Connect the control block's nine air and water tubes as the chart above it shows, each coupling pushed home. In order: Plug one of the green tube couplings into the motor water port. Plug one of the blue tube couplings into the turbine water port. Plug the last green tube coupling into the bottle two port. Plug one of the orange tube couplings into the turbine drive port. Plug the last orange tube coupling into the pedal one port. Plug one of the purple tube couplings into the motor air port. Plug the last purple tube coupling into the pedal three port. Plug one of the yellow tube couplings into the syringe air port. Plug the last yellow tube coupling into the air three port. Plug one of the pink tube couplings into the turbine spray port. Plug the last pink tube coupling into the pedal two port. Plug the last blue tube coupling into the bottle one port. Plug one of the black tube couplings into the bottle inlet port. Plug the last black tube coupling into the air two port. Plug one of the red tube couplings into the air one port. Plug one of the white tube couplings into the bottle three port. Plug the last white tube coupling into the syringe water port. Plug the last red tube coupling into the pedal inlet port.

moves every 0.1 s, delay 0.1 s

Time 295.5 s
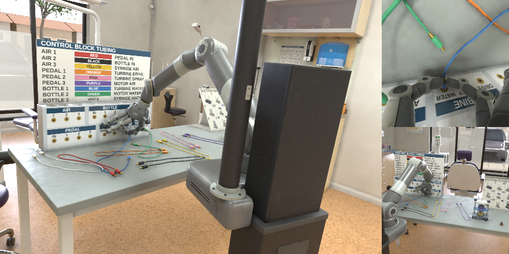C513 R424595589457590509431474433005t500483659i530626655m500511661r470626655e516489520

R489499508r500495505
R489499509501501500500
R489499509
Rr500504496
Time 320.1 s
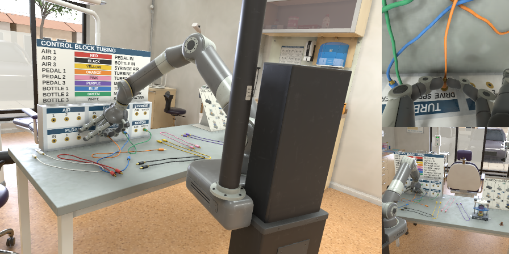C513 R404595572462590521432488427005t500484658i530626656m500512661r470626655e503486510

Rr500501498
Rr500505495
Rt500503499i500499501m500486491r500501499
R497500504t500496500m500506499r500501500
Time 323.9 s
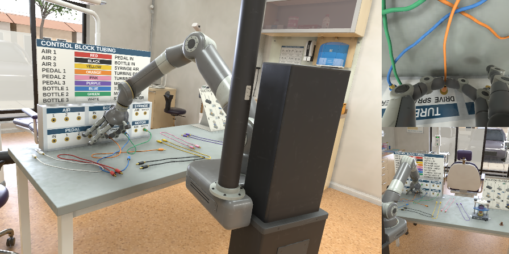C513 R405597570462590521432489427000t500487658i530599675m500510660r470603673e504485510

Ri500505496r500506496
Ri500514492
Ri500515491
Ri500515490r500506496
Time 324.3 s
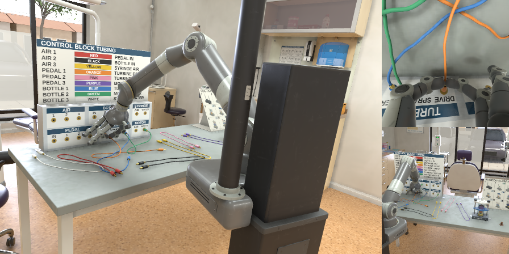C513 R405597570462590521432489427000t500487658i530611668m500510660r470605672e504485510

Rr500506496
Rr500506496
Rr500506496
Ri500506496r500506496
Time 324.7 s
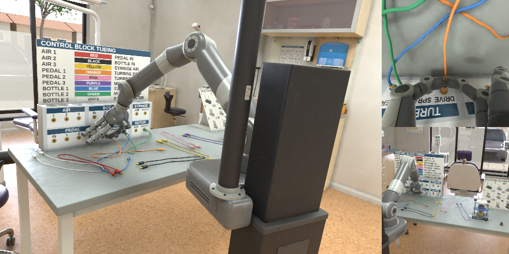C513 R405597570462590521432489427000t500487658i530614666m500510660r470610669e504485510

hold
hold
R499499501
R498499502
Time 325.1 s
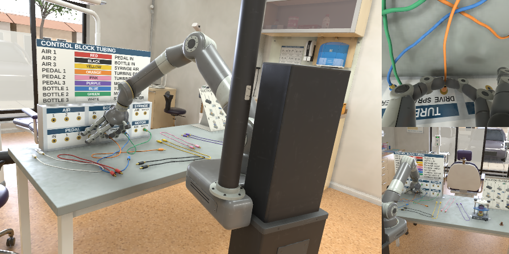C513 R405597570462590521432489427000t500487658i530619662m500510660r470612667e504485510

R497498504
R495498506
R493498508
R493498509
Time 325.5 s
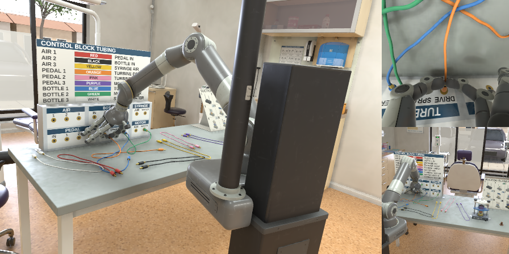C513 R404597571462590521433489427000t500487657i530619662m500510660r470613667e503486510

R494499508
R494498508i500507494r500506496
hold
hold
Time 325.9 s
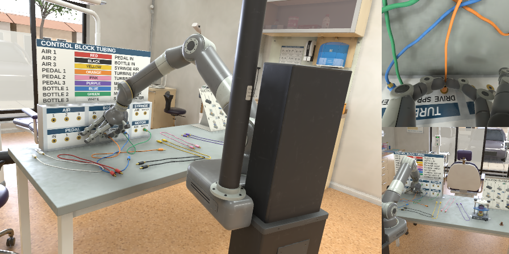C513 R404597571462590521433489427000t500487657i530625657m500510660r470616664e503487511

R495498506r500506494
R496498504i500501499r500509492
R498499503r500513489
R499499502r500505496
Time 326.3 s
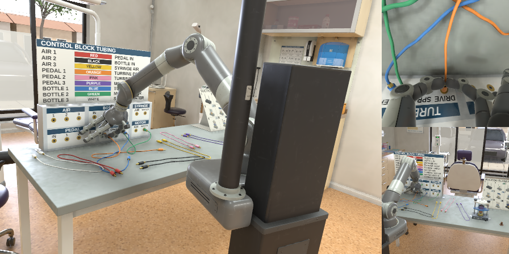C513 R404597571462590522432489427000t500487657i530626656m500510660r470627655e503486510

R499500502r500502499
hold
hold
Rt500491501i500499501m500510500r500498502
Rt500490501m500512500
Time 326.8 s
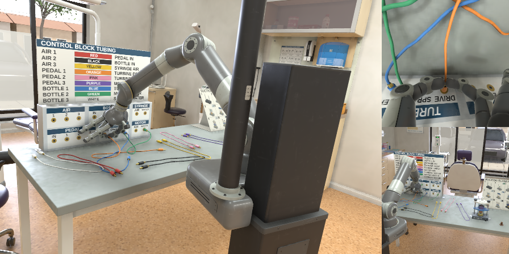C513 R404597571462590522432489427000t500487657i530626656m500510660r470627655e503486510

Rt500489501m500513500
R501501500t500491501m500507501
Rm500500501
Rt500497500m500497501
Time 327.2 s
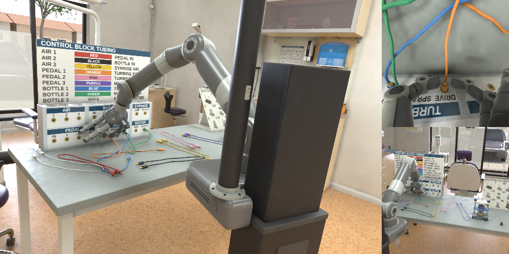C513 R404596571462590522432489427022t500476658i530625657m500522660r470625657e503486510

R501499499t500499500
R502496498t500501500
R507490495t500502500
R513484490t500503500
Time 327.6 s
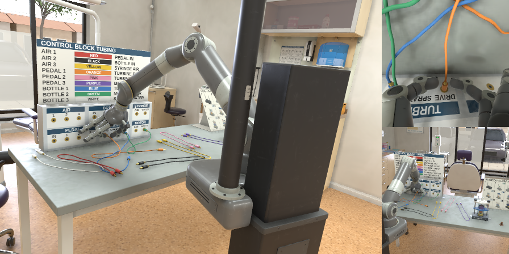C513 R405594570462590522432489427020t500475658i530625657m500519660r470625657e505484509

R516476485t500504500
R517466483
R516457485500501500500
R513450488500503500500
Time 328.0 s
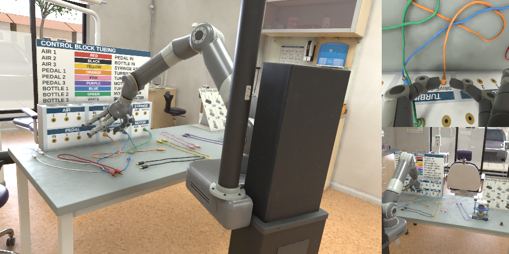C513 R413580564461589522432489428017t500479658i530625657m500519660r470625657e514473501

R516454493499510499500
R523467496499520499500
R528481500499528499500
R531492502499533499500
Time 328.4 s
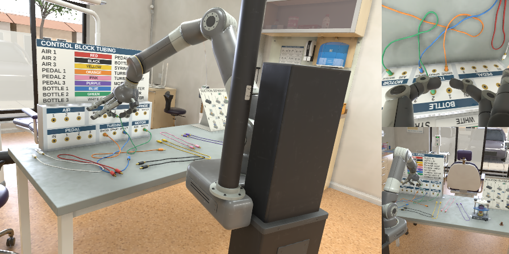C513 R423565562469590531415488449016t500479658i530625657m500519660r470625657e518463488

R533499504500536499500
R535500504500539499500
R537500504500541499500
R538500505500543499500
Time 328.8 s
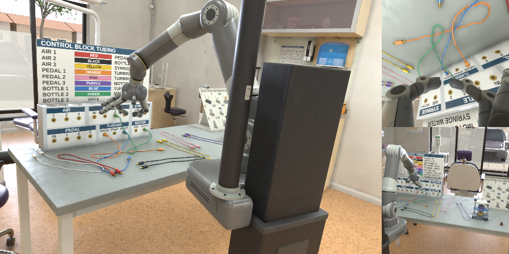C513 R436564564488590542401488497016t500479658i530625657m500519660r470625657e515461479

R540501505500545498500
R538509505500544498500
R535519504500541499500
R531534503500538499500
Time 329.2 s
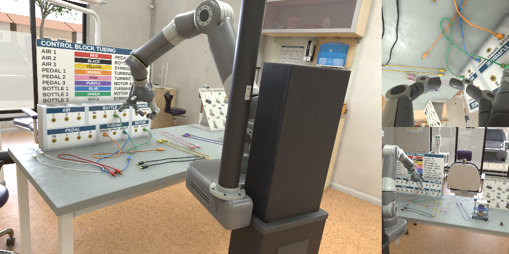C513 R454567566516590540420488559016t500479658i530625657m500519660r470625657e509464479

R527546501500534499500
R522550500500528499500
R517546501500522499500e475522515
R511533500500514499500
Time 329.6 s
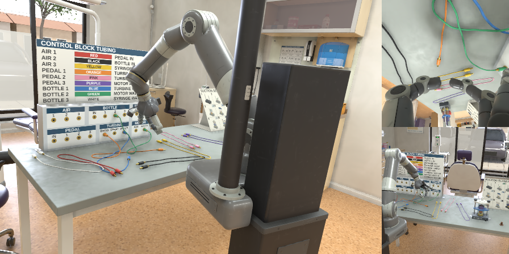C513 R466587566533590527458489590016t500479658i530625657m500519660r470625657e497473486

R505519500500506500500
R502508500
hold
R500500499500500500500
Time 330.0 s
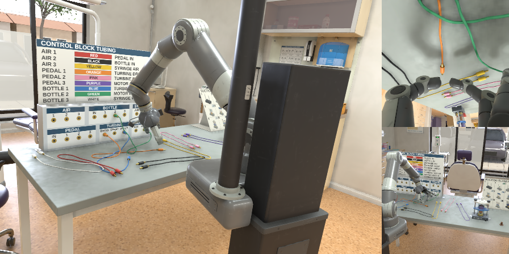C513 R468594566536590524466489593016t500479658i530625657m500519660r470625657e495476488

hold
R500499500
hold
hold
R500501501
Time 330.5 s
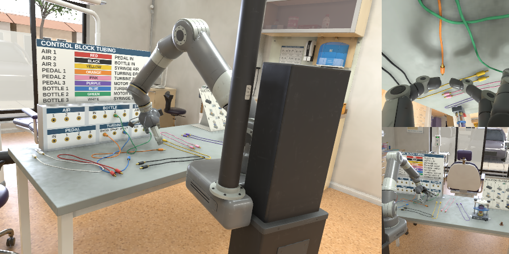C513 R468594566536590524466489593016t500479658i530625657m500519660r470625657e495476488

hold
hold
hold
R500505499t500501500
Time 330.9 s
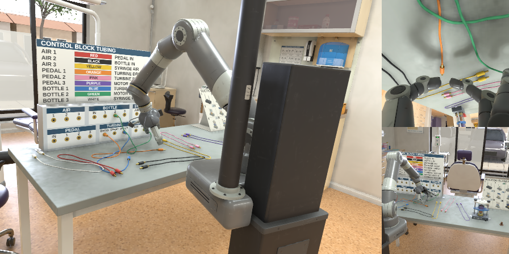C513 R468595567536590524466489593016t500479658i530625657m500519660r470625657e495476488

R499511498
R499518498
R499521499500499500500
R499519499
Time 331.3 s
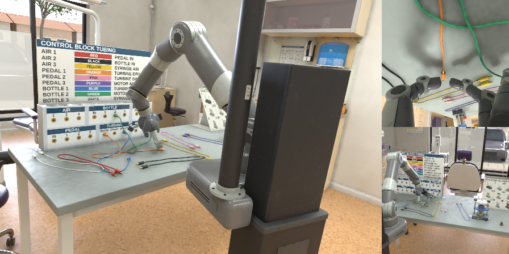C513 R467602566536590524466489593016t500480658i530625657m500519660r470625657e492479489

R500513499
R500508499
R500504500
hold
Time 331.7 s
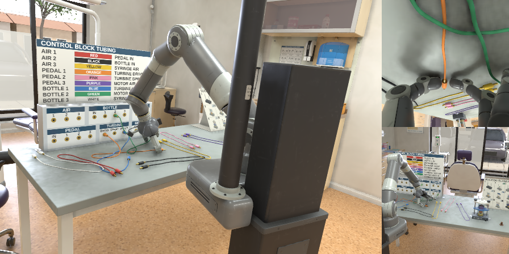C513 R467605566536590524465489593015t500481657i530625657m500519660r470625657e491480490

hold
Rt500502502m500495500
Rt500503502
R500503501t500503501m500495499
Rt500503501m500494500
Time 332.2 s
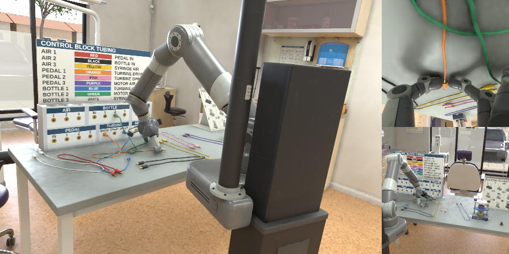C513 R467605566536590524465489593008t500483657i530625657m500514660r470625657e491480490

Rt500502501m500495500
Rt500498501m500499500
Rt500503498i500497503m500491494r500498502
Rt500509494i500493506m500482487r500494505
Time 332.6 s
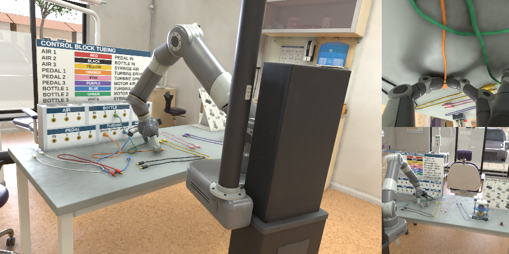C513 R467605566536590524465489593006t500483657i530625657m500512660r470625657e491480490

Rt500514492i500493506m500476483r500492507
Ri500492506r500492506
Rt500515492i500492506m500475483r500492506
Ri500492506r500492506
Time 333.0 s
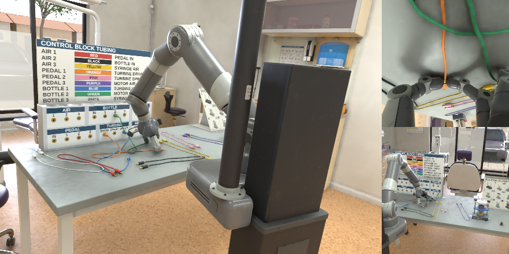C513 R467605566536590524465489593005t500484657i530617664m500512660r470615665e491480490

Ri500492506r500492505
Ri500507494r500509493
Ri500513489
Ri500513488r500513490
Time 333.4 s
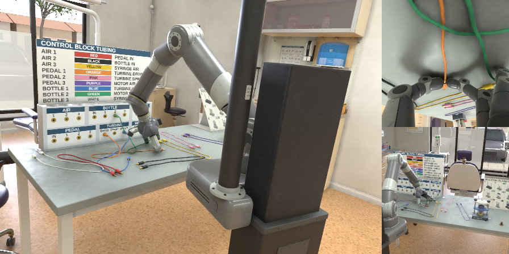C513 R467605566536590524465489593005t500484657i530620661m500513661r470618663e491480490

Ri500510490r500508493
Ri500502498r500505495
Ri500499501m500474482
Ri500497503
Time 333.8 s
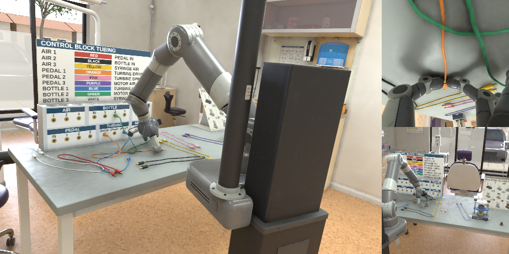C513 R467605566536590524465489593005t500484657i530628653m500513661r470625656e491480490

hold
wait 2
R501501500
R501497500
R501487499
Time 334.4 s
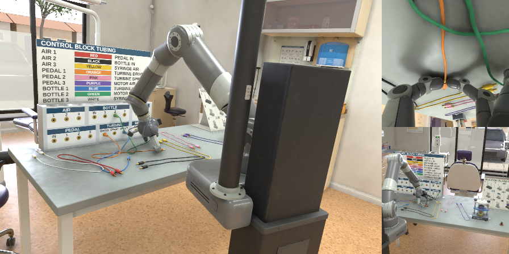C513 R467605566536590524465489593005t500484657i530626655m500512661r470626655e491480490

R501476499
R502465497
R502458495500499500500
R496459488500493500500
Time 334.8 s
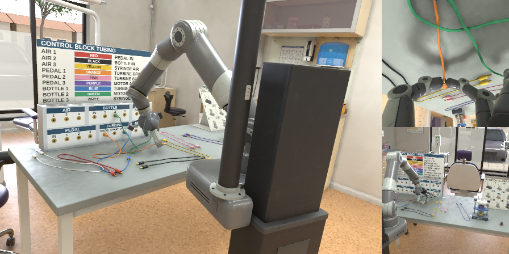C513 R468590564535590525465488593005t500483658i530626655m500511660r470626655e497473485

R488467480501486500500
R475481472502477500500
R464492466502469500500
R459498462502465501500
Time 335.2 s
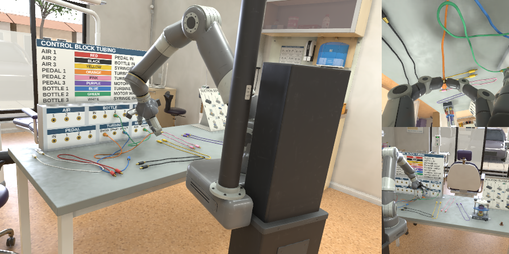C513 R460581555526590535441486579005t500483658i530626656m500511660r470626655e504464475

R458500460502464502500
R459500460501464502500
R458500461501463502500
R458500462501463503500
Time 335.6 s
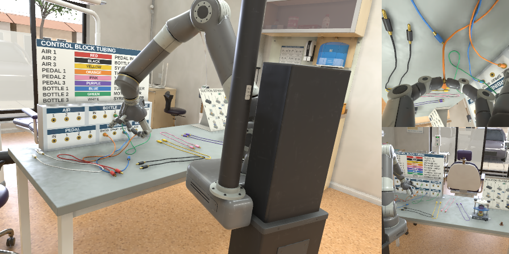C513 R438581535498589546406483528005t500483659i530626656m500511660r470626655e510460467

R459500462500464504500
R458501467499466504500
R456504475499467503500
R453509490499470503500
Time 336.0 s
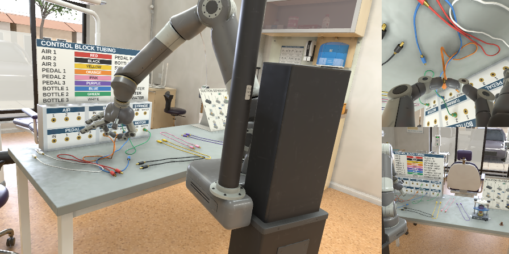C513 R421581521474588539404479482005t500483659i530626656m500511660r470626655e512459467

R450514503499473503500
R449516512498475503500
R450517517498477503500
R455516520498481503500
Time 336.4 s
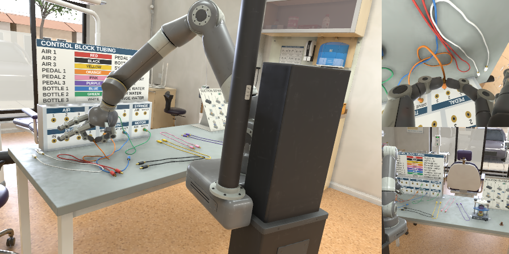C513 R399587521458588524420477444005t500483659i530626656m500511660r470626655e503469485

R461516520499485502500
R472513518499491502500
R482510515499496502500
R491505511
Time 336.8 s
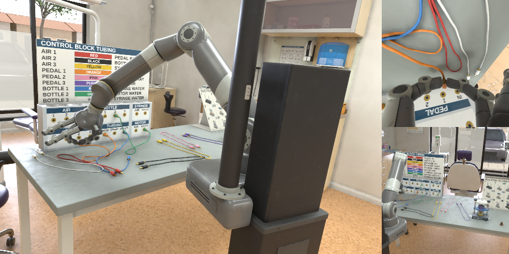C513 R382594528453587513433475430005t500483659i530626656m500511660r470626655e497482499

R495502507
hold
hold
hold
